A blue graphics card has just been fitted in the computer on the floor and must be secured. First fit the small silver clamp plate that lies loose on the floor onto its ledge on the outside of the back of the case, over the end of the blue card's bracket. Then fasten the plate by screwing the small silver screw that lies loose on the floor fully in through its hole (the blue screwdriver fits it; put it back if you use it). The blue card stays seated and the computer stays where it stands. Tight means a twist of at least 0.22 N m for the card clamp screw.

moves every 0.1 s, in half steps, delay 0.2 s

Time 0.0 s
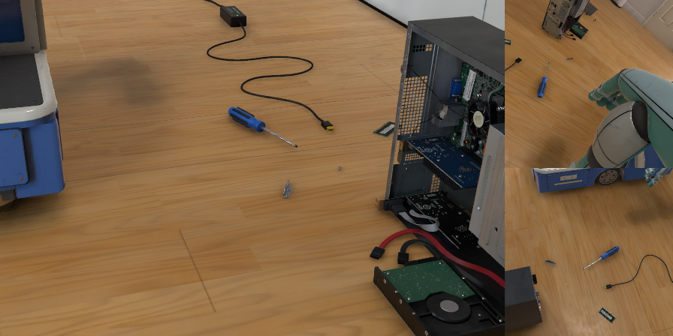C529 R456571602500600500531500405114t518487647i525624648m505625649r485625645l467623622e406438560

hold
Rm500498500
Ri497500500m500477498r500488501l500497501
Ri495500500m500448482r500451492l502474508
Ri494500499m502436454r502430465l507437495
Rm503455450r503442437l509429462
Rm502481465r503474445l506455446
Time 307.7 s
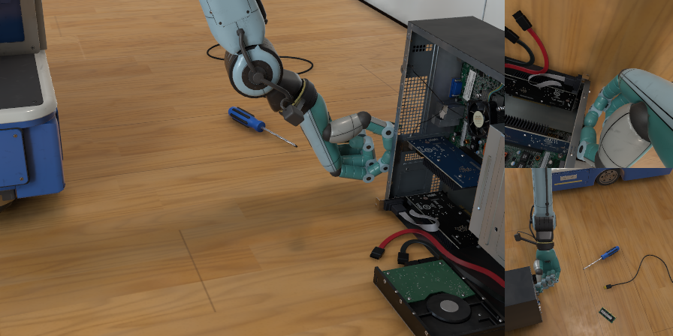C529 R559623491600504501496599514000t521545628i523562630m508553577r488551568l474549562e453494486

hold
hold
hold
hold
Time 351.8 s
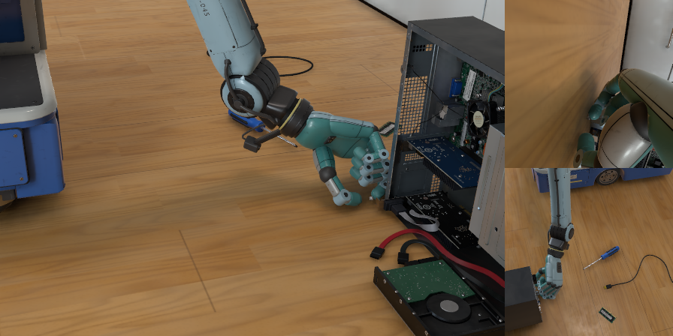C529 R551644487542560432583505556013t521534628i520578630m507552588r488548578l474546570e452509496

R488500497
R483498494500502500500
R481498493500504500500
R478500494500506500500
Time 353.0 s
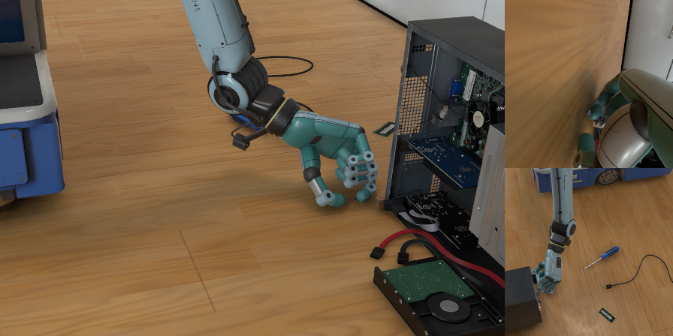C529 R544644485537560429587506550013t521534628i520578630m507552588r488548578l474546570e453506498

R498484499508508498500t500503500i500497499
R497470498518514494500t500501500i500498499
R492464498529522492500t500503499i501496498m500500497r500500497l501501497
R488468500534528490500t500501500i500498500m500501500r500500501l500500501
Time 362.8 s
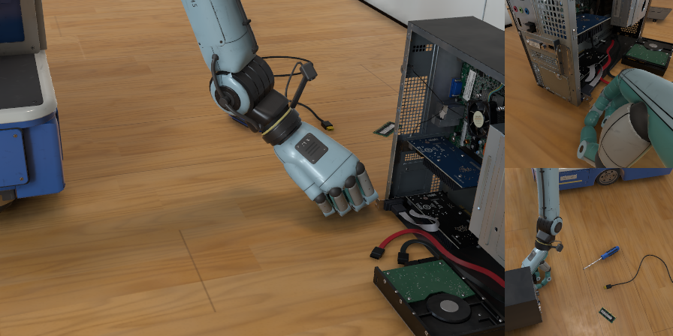C529 R545644490544584532558500418000t521545628i522563630m508553581r489548572l475548566e451501489

hold
R497498501493492503500
R492496502486486508500
R489494503480480509500
R488494504477478511500
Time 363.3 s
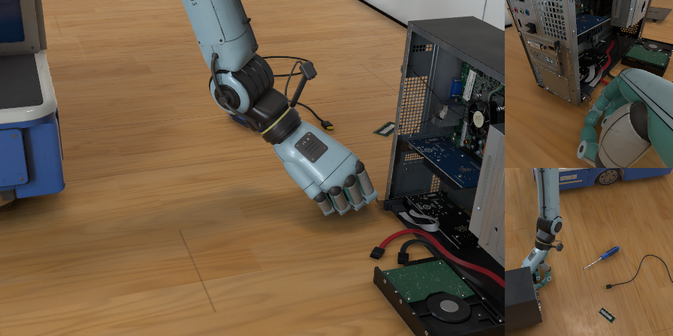C529 R545644490543585531559500419000t521545628i522563630m508553581r489548572l475548566e452500489

R486496503477476511500
R486496503477476511500
R488494504477476511500
R485496505478476512500
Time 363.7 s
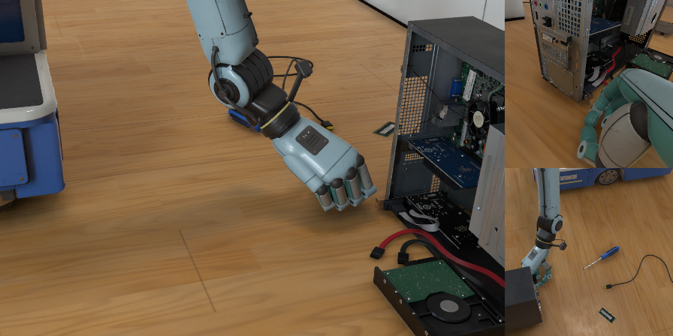C529 R543644491535590525568494427000t521545628i522563630m508553581r489548572l475548566e454497489

R485496505478474512500
R485496505478474512500
R488496504477474511500
R485498505477476511500
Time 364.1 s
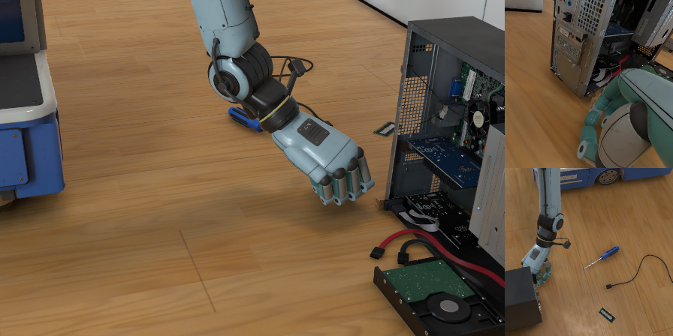C529 R540643491528594519576491436000t521545628i522563630m508553581r489548572l475548566e456494490

R488498504477476511500
R485498505478476512500
R487496506478474512500
R487498506478474512500
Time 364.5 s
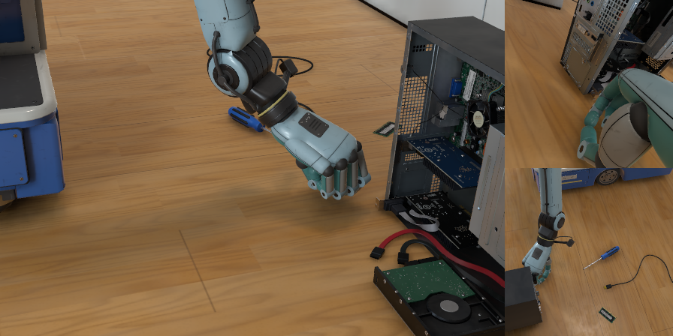C529 R538643491519598509586488450000t521545628i522563630m508553581r489548572l475548566e459490492

R487498506478474512500
R485500505478476512500
R485500505478476512500
R485500505477474511500
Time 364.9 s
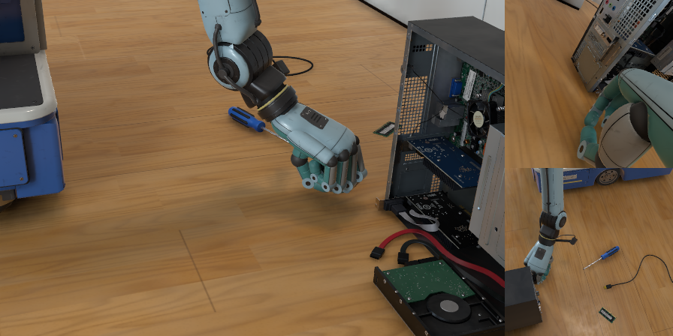C529 R535643492512599499592489463000t521545628i522563630m508553581r489548572l475548566e460488493

R485500505477474511500
R485502505479474511500
R487502506479474511500
R487502506479474511500
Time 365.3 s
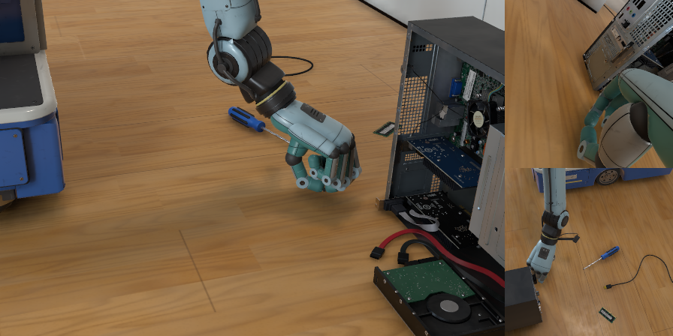C529 R533643492507599488597491477000t521545628i522563630m508553581r489548572l475548566e462486495

R485502505478474512500
R485502505478474512500
R484502507478474512500
R487502506479476511500
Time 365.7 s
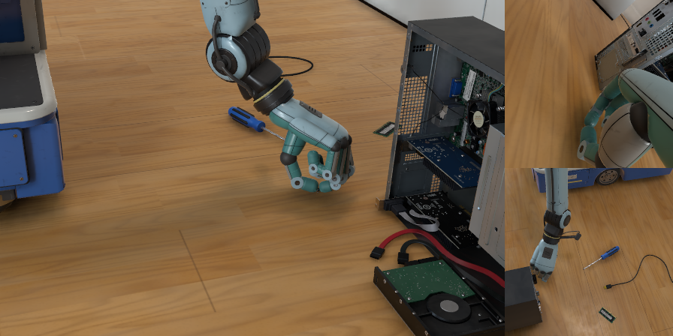C529 R530643492503597478600495492000t521545628i522563630m508553581r489548572l475548566e463485496

R488502504486482508500
hold
hold
hold
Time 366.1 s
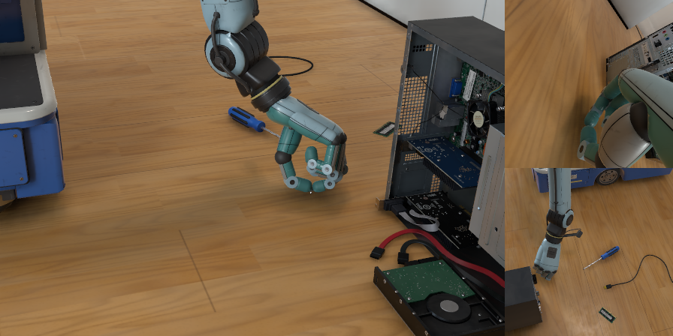C529 R528644492502595468600500504000t521545628i522563630m508553581r489548572l475548566e464485498

hold
R502500501491500499500
R501500503484500499500
R501500503478500498500
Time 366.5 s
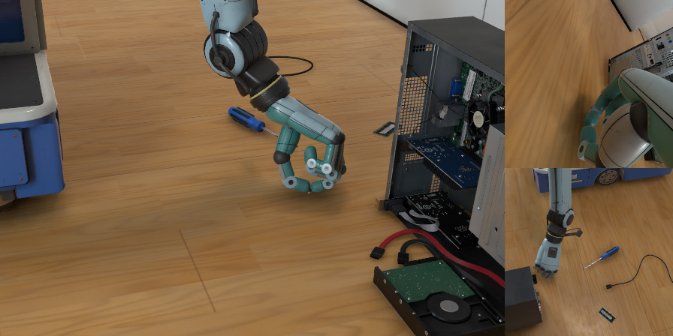C529 R528644492502594467600500505000t521545628i522563630m508553581r489548572l475548566e464485498

R498500503475500499500
R501500503473500498500
R498502503475500499500
R501502503481500500500
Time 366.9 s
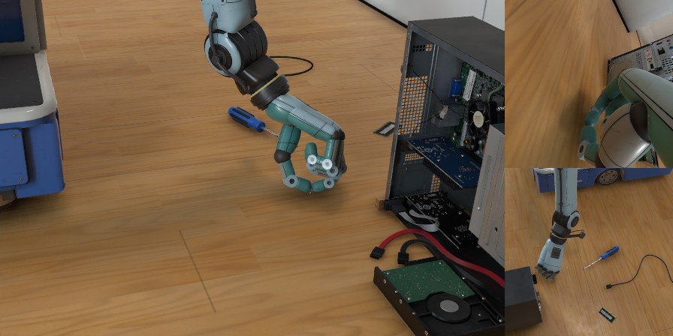C529 R528644492502590456600500505000t521545628i522563630m508553581r489548572l475548566e463487503

R499502502488500500500
hold
hold
hold
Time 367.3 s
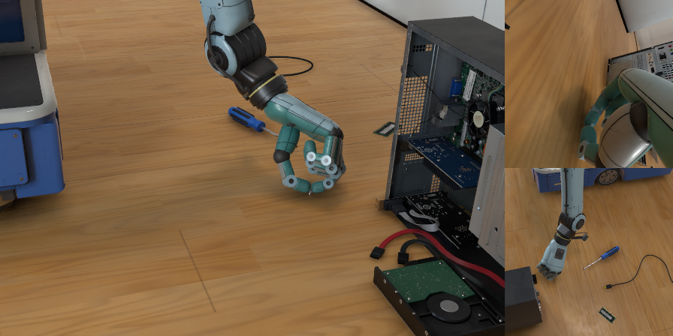C529 R528644492503586449600500505000t521545628i522563630m508553581r489548572l475548566e462489506

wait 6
R500502500
hold
hold
hold
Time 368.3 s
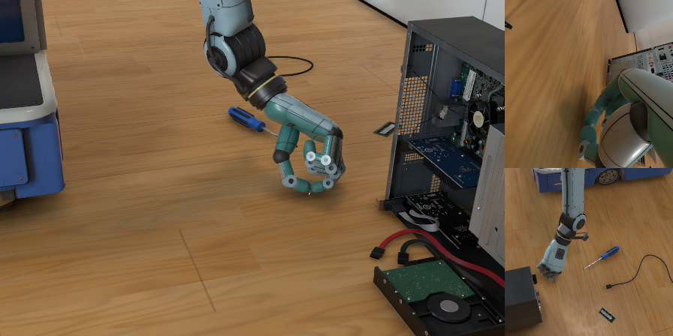C529 R528644492503586449600500505000t521545628i522563630m508553581r489548572l475548566e462490506

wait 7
R500502500
hold
hold
R498502499
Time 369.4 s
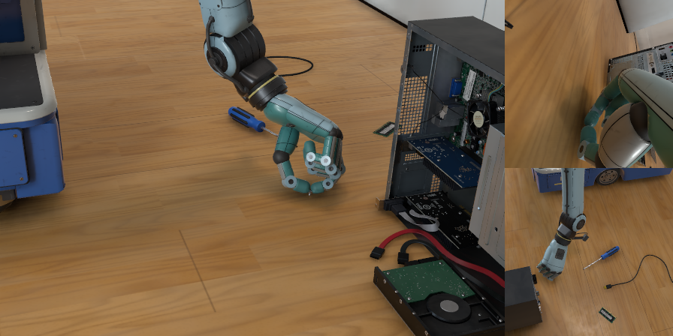C529 R528644492503586449600500505000t520545628i522563630m508553581r489548572l475548566e462490506

hold
Rt502504499r499501499
Rm500500499l500500499
Rt502504498i501497498m500500498r499501498
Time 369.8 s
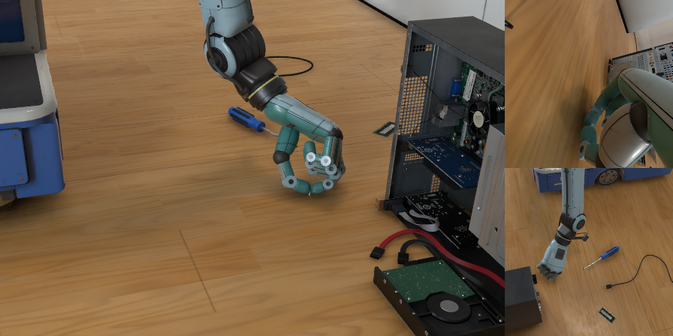C529 R528644492503586449600500505000t520545628i522563630m508553581r489548572l475548566e462490506

Rm500500498r500501498l500501498
Rt501503499
R500500500i500498499m500500501r501500500l501500500
Rt501502499r500499502l501499501
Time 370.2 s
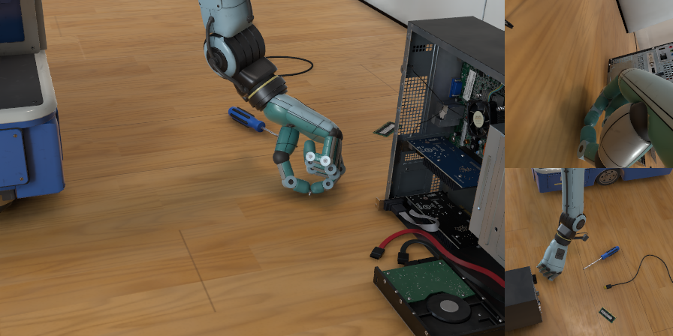C529 R528644492503586449600500505000t521545628i523563630m508553579r488550570l474549564e462490506

Rm500499503l501499502
Rt500502499m500499503r499500503l500499502
Rm500500503r500500502l500499502
Ri500499500m500500502r500500502l500500502
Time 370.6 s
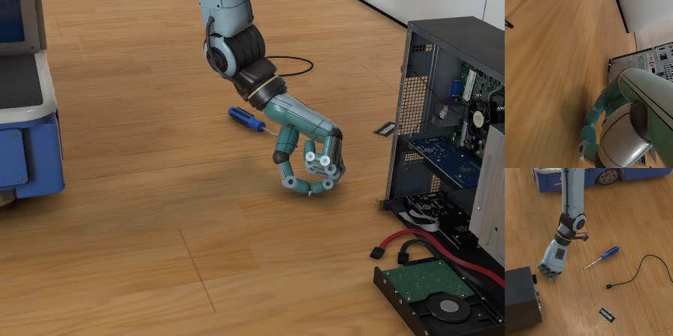C529 R528644492503586449600500505000t521545628i522563630m508552581r488549572l475548565e462490506

Rm500500502
Rr500500502l501500501
Rm500500502
Rt500501500m500500501l500500501
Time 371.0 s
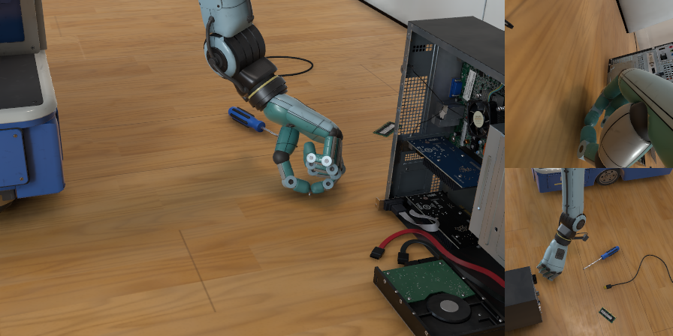C529 R528644492503586449600500505000t521545628i522564630m508551584r488549574l474547567e462490506

Ri500499500m500500499r500500499l499500500
Rt500499500i500501500m500500499
Rl500500499
Rt500498500i500502500
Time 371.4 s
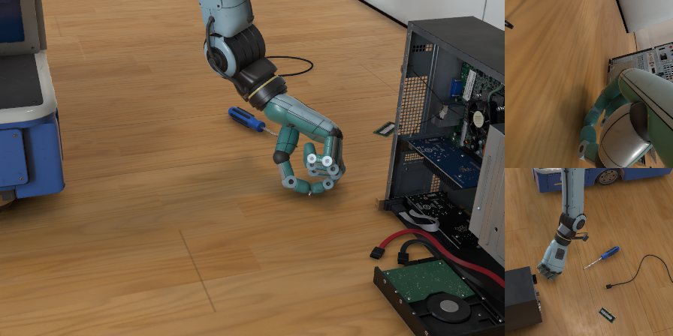C529 R528644492503586449600500505000t521545628i522564630m508551584r488549575l474547568e462490506

Rt500496500i499505500m500500502r500500501l501500501
Rt500493500i499508500m500500503r500500502l501500502
Rt500493500i499508500
Rt500496500m499500502r500500502l500500502
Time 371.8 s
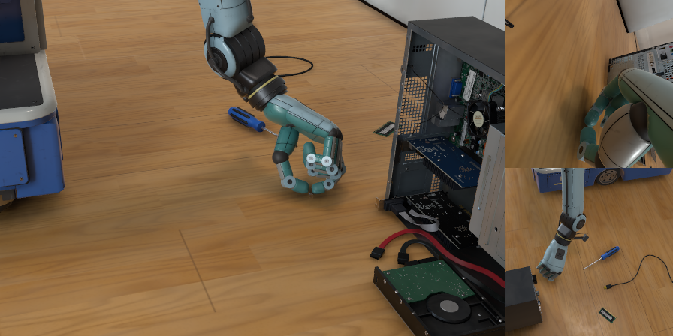C529 R528644492503586449600500505000t520542628i522567630m508551585r488549575l474547568e462490506

Rt500499500i500502499r500500502
Rt500501500m500500501r500499502
hold
hold
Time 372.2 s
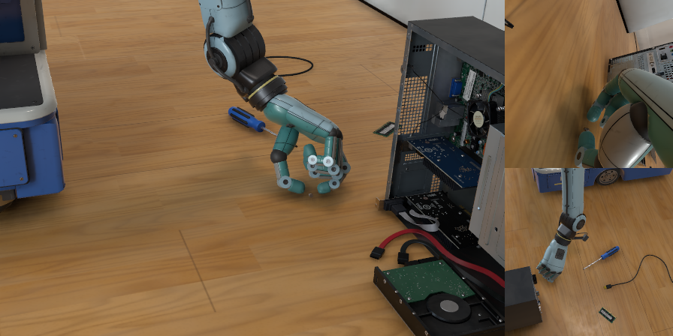C529 R528644492503586449600500505007t520538628i521574629m508551588r488548579l474547570e462490506

hold
R499498497516500501500
R500496496532500501500
R501494491544500501500
R501494491550500503500
R499496490552500504500
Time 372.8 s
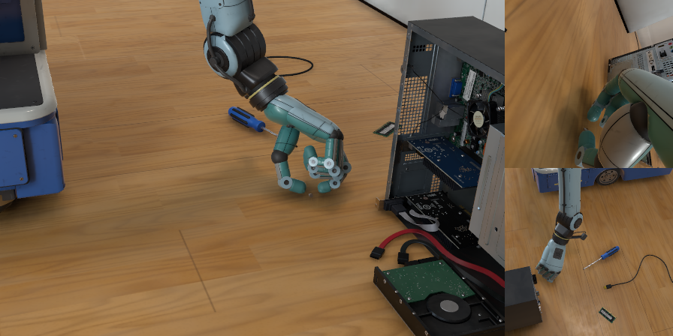C529 R528644492503591459600499505007t520538628i521574629m508551588r488548579l474547570e463487502

R499496490553500505500
R499498490555500503500
R499498490555500503500
R497500489555500503500
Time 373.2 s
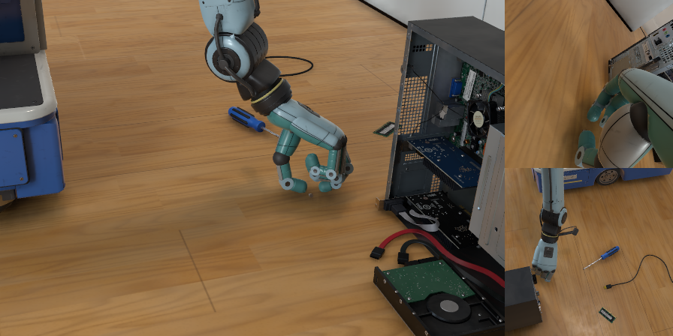C529 R529644493502598481600499506007t520538628i521574629m508551588r488548579l474547570e463484493

R498500487553500505500
R497504489553500505500
R499504490555500503500
R498506492555500503500
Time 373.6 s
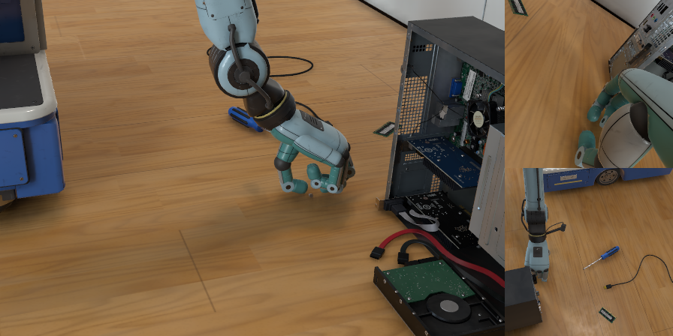C529 R529644492500599512600499506007t520538628i521574629m508551588r488548579l474547570e462485478

R498506492556500504500
R497506493556500504500
R495506492553500505500
R496504495540500504500
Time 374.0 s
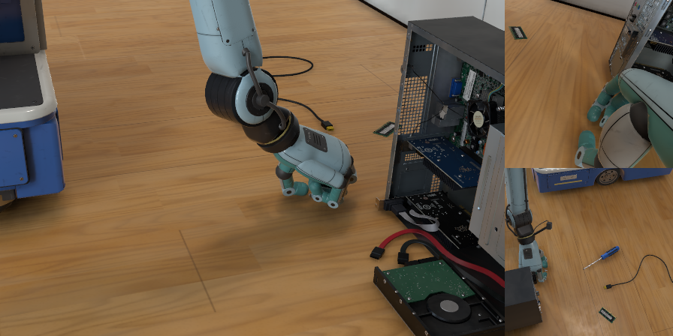C529 R529644492498592539600500506007t520538628i521574629m508551588r488548579l474547570e463491467

hold
hold
hold
hold
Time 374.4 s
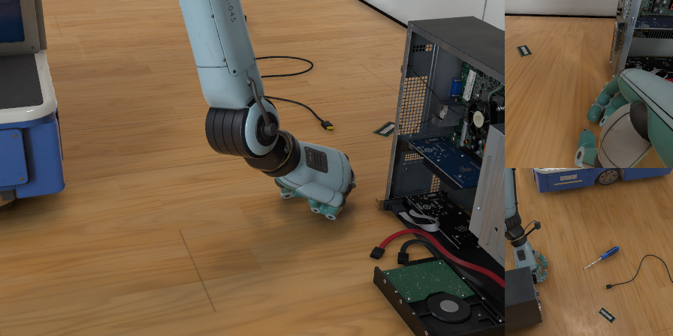C529 R528644493497584554600500506007t520538628i521574629m508551588r488548579l474547570e462497462

hold
R498502499
R497504498
hold
hold
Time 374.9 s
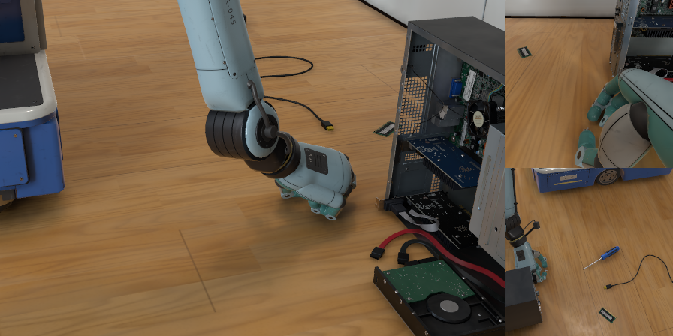C529 R528645492497584554600500506007t520538628i521574629m508551588r488548579l474547570e462497462

R501502498
hold
hold
hold
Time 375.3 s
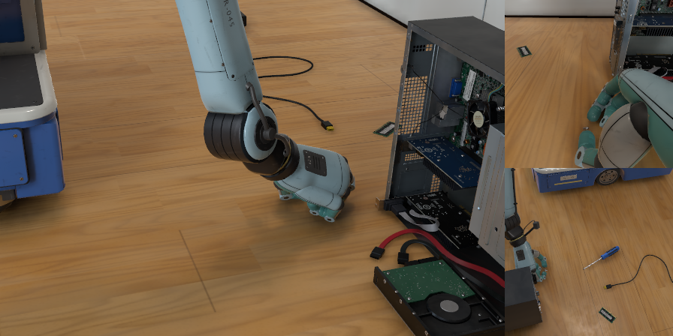C529 R528645492497584554600500506007t520538628i521574629m508551588r488548579l474547570e462498461

R503498502500486500500
R505500503500476500500
R503500502500474500500
hold
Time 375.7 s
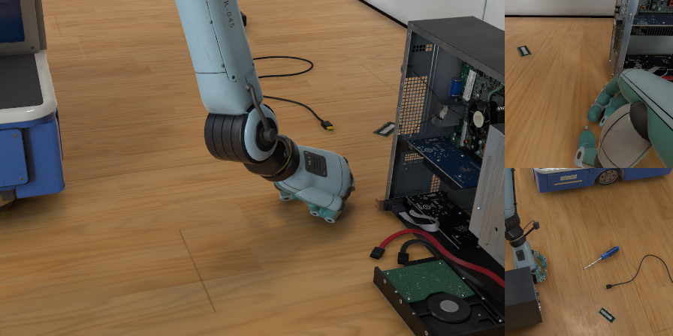C529 R528645492496584554600500507007t520538628i521574629m508551588r488548579l474547570e461498461

hold
hold
hold
hold
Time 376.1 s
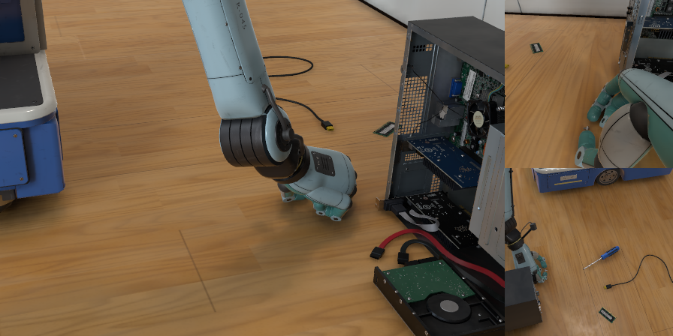C529 R528645492490584554598500518007t520538628i521574629m508551588r488548579l474547570e462500460

hold
R501500498
hold
hold
hold
R502500501
R502502501
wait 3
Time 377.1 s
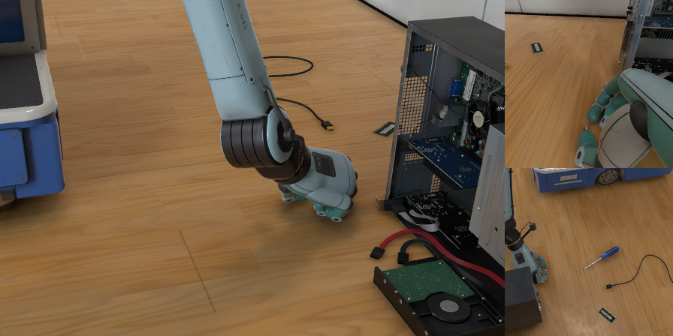C529 R528646492490584554598501518007t520538628i521574629m508551588r488548579l474547570e461500460

Rt500503500i500497500
Rt500504500i500496500
Rt500504500i500495500
Rt500503500i501495500
Rt500503500i501495500
Rt500503500i501495500
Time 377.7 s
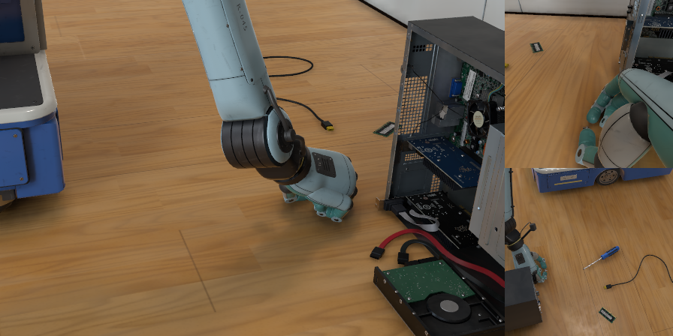C529 R528646492490584554598501518001t521541628i522570630m508551588r488548579l474547570e461501460

Rt499504500i500495500
Rt499504500i500496500
Rt500504500i500497500
R500500500t500501499i500499499
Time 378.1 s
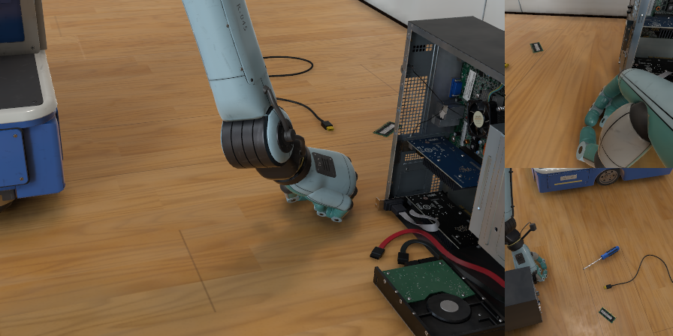C529 R528646492490584554598501518000t521545628i522564630m508551588r488548579l474547570e461500460

Rt500503497i501496497m500501498r500500497l501500498
Rm500500496r500500496l501501497
Rt500503499i501497499
Rt500503499m500500496r500500496l500500497
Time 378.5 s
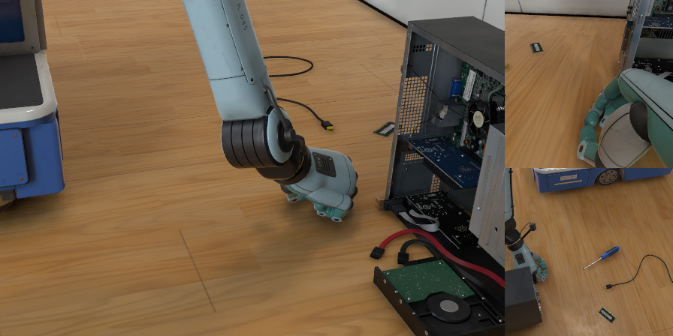C529 R528646492490584554598501518000t521545628i522563630m508552587r488548577l475547569e461501460

Rr500501497
Rm500501497l500500498
hold
hold
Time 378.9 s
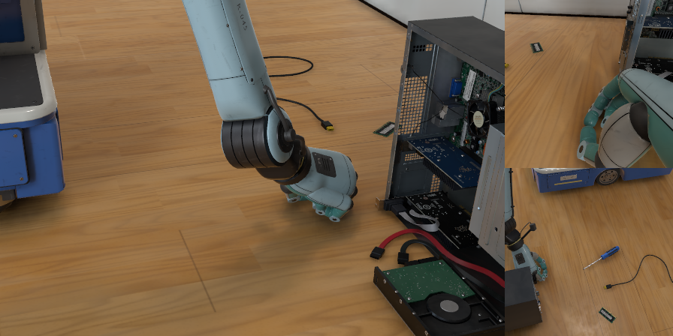C529 R528646492490584554598500518000t521545628i523563630m508552582r489548573l475547566e461500460

R500498500
R500494500
R500492500
R500490500
